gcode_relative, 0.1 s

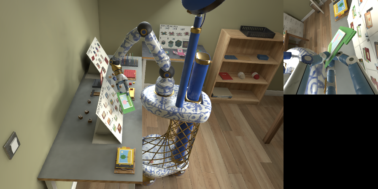R 314 163 218, -51 57 -65, 57 -35 -75, 0, tips 0 -11 146, 6 4 145, -5 4 146. Base. Camera 67 1292 1060, 10 -80 -59, -98 -17 7

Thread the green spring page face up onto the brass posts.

G91 G1 X-8.7 Y21.9 Z-4.7 A1.3 B1.6 C-2.7 S16.9
